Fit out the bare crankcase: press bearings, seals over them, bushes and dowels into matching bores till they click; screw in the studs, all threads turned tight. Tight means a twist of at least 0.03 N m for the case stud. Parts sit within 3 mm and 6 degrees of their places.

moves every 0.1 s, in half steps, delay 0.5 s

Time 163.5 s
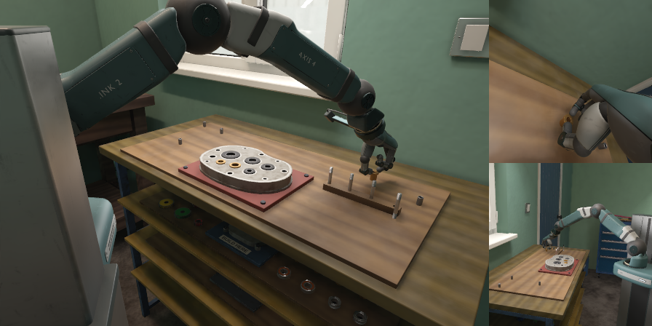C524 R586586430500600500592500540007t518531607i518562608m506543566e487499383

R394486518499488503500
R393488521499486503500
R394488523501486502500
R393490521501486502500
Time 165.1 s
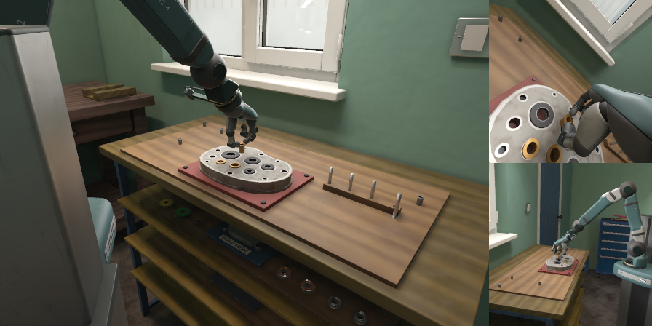C524 R500574444501600500568500573007t518531607i518562608m506544563e438465372

R491504503500498500500
hold
hold
hold
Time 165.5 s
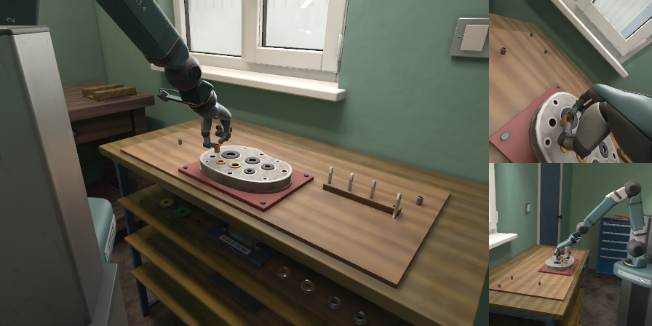C524 R486576446500600500560500580007t518531607i518562608m506544563e432464369

R496504501
R492510503498498501500
R495512504
R499510503500500500500
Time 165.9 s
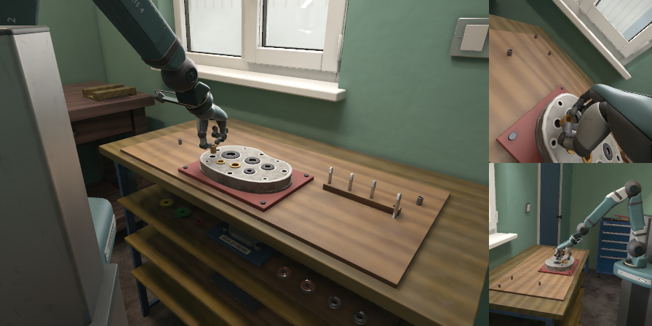C524 R484576447500600500559500581007t518531607i518562608m506544563e432464369

R500506500t499506497m500501500
R500504500
R503504501
R503506501
R500508500
